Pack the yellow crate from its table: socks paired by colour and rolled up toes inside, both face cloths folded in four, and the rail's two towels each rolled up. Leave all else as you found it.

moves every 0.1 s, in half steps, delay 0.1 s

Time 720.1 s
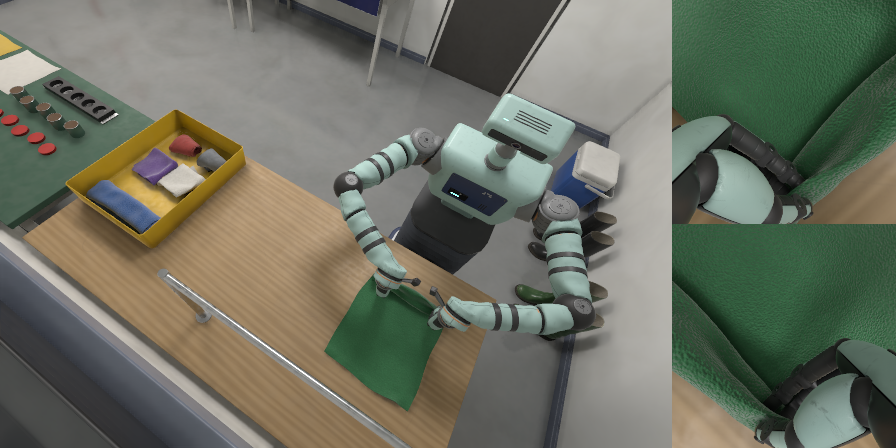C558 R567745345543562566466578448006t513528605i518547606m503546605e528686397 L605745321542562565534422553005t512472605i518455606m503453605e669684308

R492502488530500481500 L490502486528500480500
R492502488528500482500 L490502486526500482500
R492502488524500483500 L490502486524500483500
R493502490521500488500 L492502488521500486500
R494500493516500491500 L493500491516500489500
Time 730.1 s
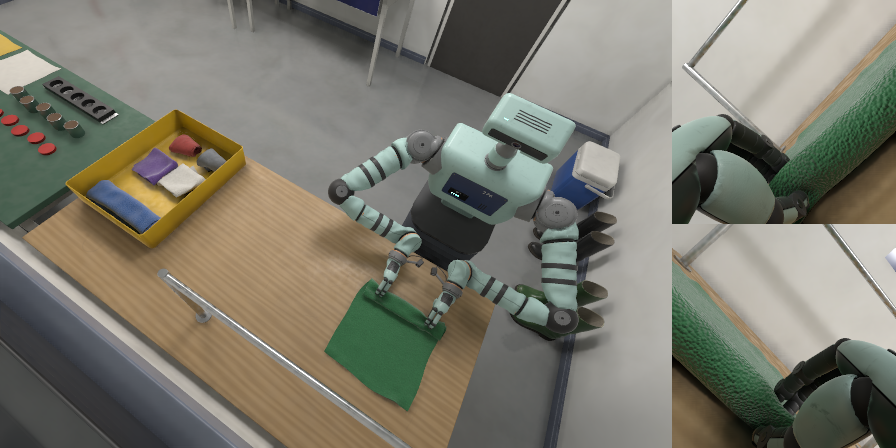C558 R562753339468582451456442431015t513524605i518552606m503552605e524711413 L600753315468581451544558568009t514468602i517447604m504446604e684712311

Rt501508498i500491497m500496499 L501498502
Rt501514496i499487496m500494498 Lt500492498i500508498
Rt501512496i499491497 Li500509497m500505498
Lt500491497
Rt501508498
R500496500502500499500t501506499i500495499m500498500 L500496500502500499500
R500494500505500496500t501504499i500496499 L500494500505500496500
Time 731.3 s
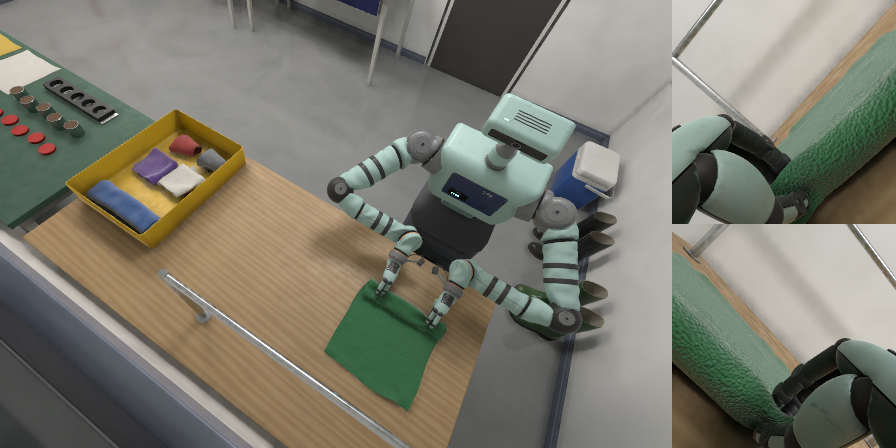C558 R562751339475588460452453426010t513525605i518547605m503549605e522706412 L601751315475588461548547574008t514468602i518448605m503448605e684708310

R503486503521500486500i500503500m500501500 L504486505521500486500t500490497i499509497m500505498e495468491
R504486507525500485500t500504499 L506488507524500483500e497464488
R505486509527500484500 L505486509526500482500i500509497e497466490
R509486510526500482500t500504499 L508486512526500482500t501489496i500509497m501505498e498468492
R510486514526500482500m500499500 L510486512526500482500e498468494
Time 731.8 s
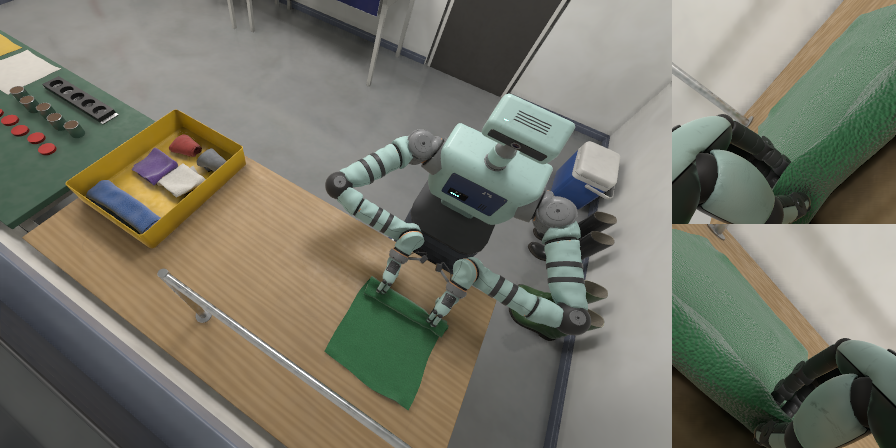C558 R564749342487597481447477418011t513527605i518551605m503551606e521698411 L602749318488597481553522582007t514469603i518449604m503449604e684699308

R511486516528500482500i500499500 L510486514528500482500
R510486514528500482500i500498500 L509486516528500482500
R508486514528500482500t500503500m501498499 L508488514528500482500t500488496
R508488514528500482500 L508488512526500482500m500504499
R508490512526500482500m500498499 L508490512526500482500t500487495i500509497
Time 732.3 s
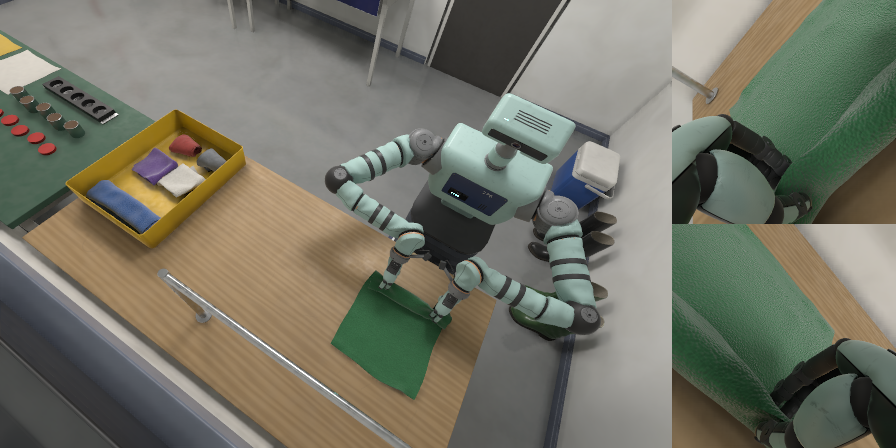C558 R566746346502600505446505416010t513528605i518550606m503551606e520692410 L605747322503600505554494584007t514470604i517450604m504450604e683693307

R507492509526500482500 L507492509528500482500
R504494507528500482500t500504499i500498499 L506494507528500482500m500504499
R503494503528500482500 L503494503526500482500
R500496500528500482500m500498499 L500496500528500482500i499508498
R499498498529500479500t500505498 L497498497530500481500t500487495
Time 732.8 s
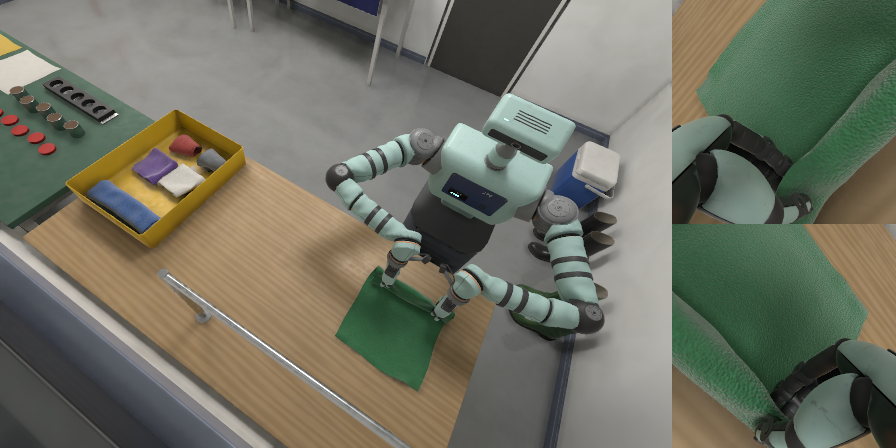C558 R568745348521592533450539422010t513528605i518550605m503550605e521687408 L606745325521592532550461578007t514470604i518451604m504451604e680689306

R499500496529500479500m500498500 L497498497529500479500i499507498
R496500495530500481500 L497500497529500479500t500488496
R497500497530500481500 L496500495532500481500t500489496i500506498
R497500497529500479500t500505499i499498500 L496500495530500481500t500490497i500505499m500502500
R496500495529500479500t500506499 L496500495529500479500t500491497
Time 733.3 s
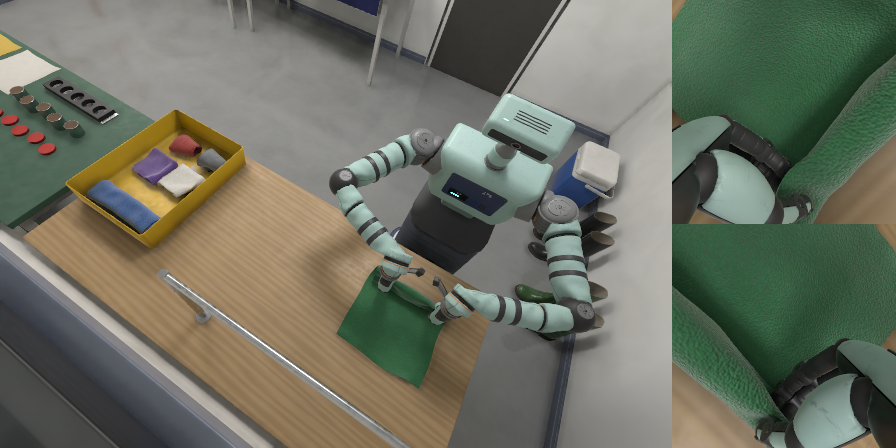C558 R568745348537573557461568438009t513528605i518550605m503549606e525688402 L606745324537573558540432561007t514471604i518452605m504452604e673689307

R494500493530500481500 L496500493529500479500i500504499
R493502491530500481500t500506498 L495502491530500481500t500492498
R495502491530500481500 L495502489530500481500t499493498i500503499
R495502491528500482500m501498499 L493502490528500482500t499494499m500501500
R493500491524500483500i501497499 L493502491524500483500t499495499i500501500
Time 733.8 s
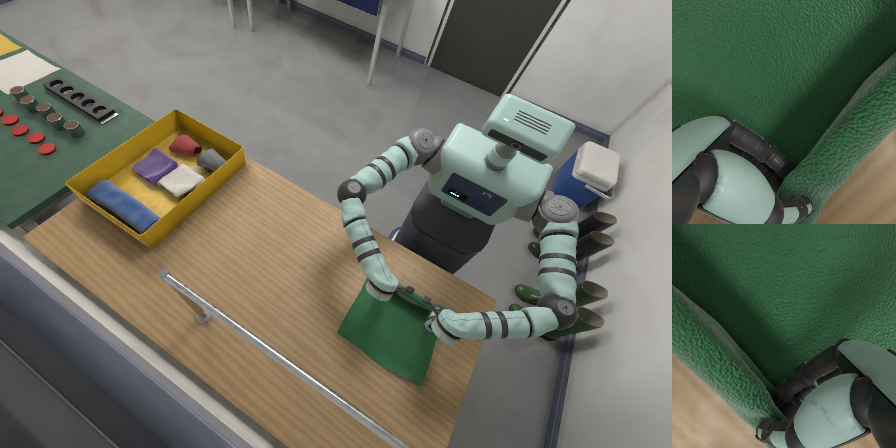C558 R567745346548545575476589462008t513529604i517550606m503549606e533690392 L604746321548545575525411538008t514472605i518452605m504452605e661691311

R494500493521500486500 L495500491520500484500t499496499
R496500495518500491500t500506498e539524468 L496500493515500487500e455522523
R499500496511500495500 L499500498509500493500
L502498501t499496499m500501500
Rm499499499 L503496503500502500500i500501500
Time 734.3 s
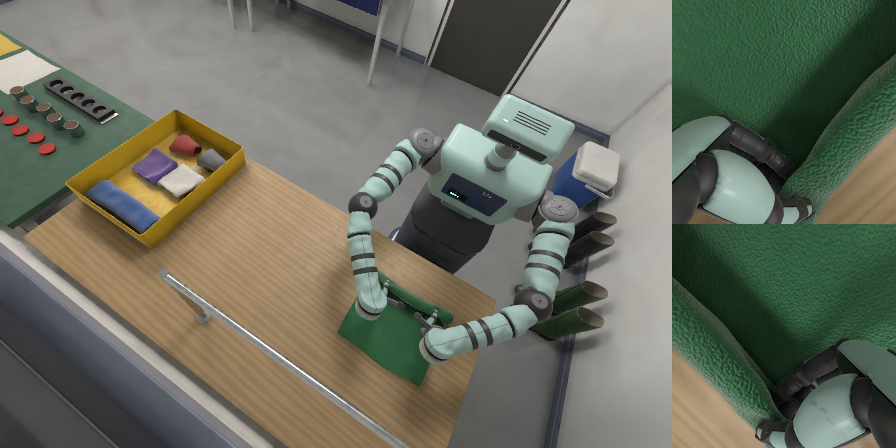C558 R565746343552528581485596477008t513529604i518549605m504549605e540694386 L603746319552528581515404524009t513472605i518451605m504452605e653694315

R502496506 Lt499497499
Rt499507498
Ri499498499
Rm500498500
hold
hold
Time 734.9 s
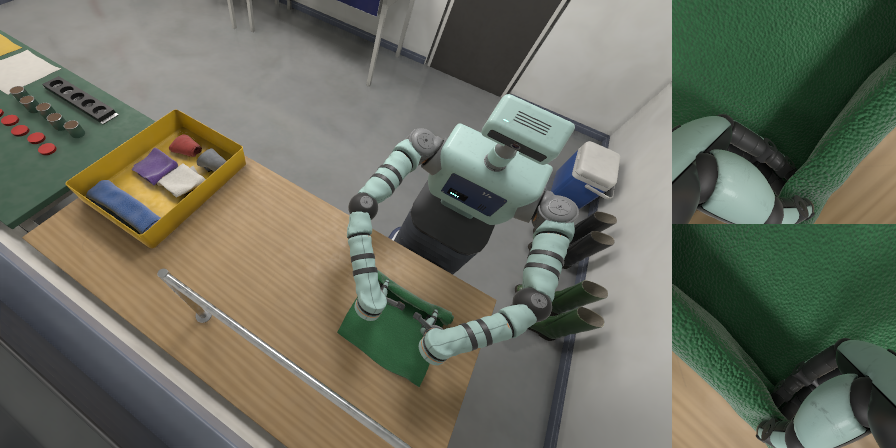C558 R565746344552528581485596477008t512529604i517549605m503549605e539694386 L603746319552528580515404523009t513473605i518451606m504451606e652694315

hold
R500496500t500504499i500499500m500499500 L499496498
R497496497t500502500 L496496495m500501500
R496498493t501505499i500497499m500498499 L496496493e479514514
R493498491t501509497i500494498m501497499e521516486 L495494491t500498499e478516517
R493496491t501513496i500492497m501495498e523518485 L495496489t500494499i499505499m500502499e472512518
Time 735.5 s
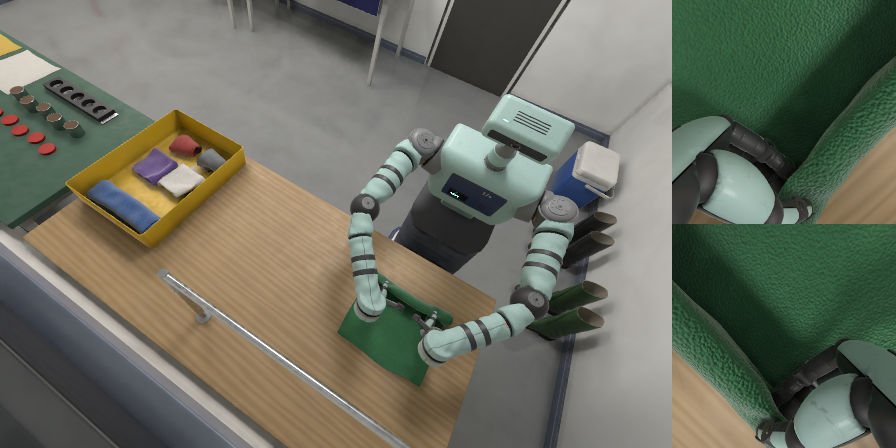C558 R564746342552528581485596477008t512529605i517550605m503549605e542695385 L602746318552528581515404523009t513473605i518451606m504451606e650696317

R493498491t501514495i500492497e525514485 L493498490500498500500t500489497i499507498m500504498e471510521
R493496491t502516495i499490497m500494498 L493496491t501486496i499509497m500505498
R493496491498500501500 L495496491
R496498493494500502500 L495496491497500503500t501488496i500507497
R494500493493500504500 L496498493491502507500t501489497
